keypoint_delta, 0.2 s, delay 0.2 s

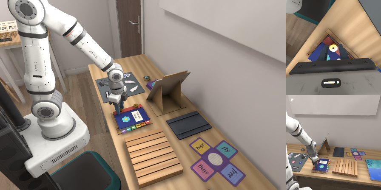R -132 623 663, 0 100 -1, 33 1 95, 34. Base. Camera 669, -1 62 78, 100 2 0

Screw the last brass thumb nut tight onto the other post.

R500499500547501506453500494 B500500500
